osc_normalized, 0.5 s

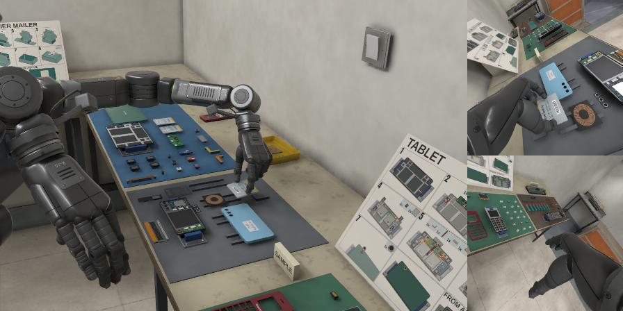R 431 -324 253, 0 0 -100, 88 -48 -1, 96, tips 15 -12 123, 21 106 124, 4 106 125, -13 107 122, -28 104 102. L 587 269 58, -16 -9 -98, -53 85 0, 35, tips 15 -11 125, 16 -77 125, 6 -45 64, -10 -42 57, -22 -42 51. Base. Camera 675 -837 647, -10 90 -42, 99 11 2

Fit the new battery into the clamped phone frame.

[0.000, 0.000, 0.000, 0.000, 0.000, 0.000, -1.00, 0.000, 0.000, 0.000, 0.000, 0.000, 0.000, 0.000, 0.000, 0.000, 0.000, 0.000, 0.000, 0.000, 0.000, 0.000, -0.476, -0.482, -0.001, -0.029, 0.030, -0.023, 0.59, 0.000, 0.000, 0.000, 0.000, 0.000, 0.000, 0.000, 0.000, 0.000, 0.000, 0.000, 0.000, 0.000, 0.000, 0.000, 0.000, 0.000, 0.000]
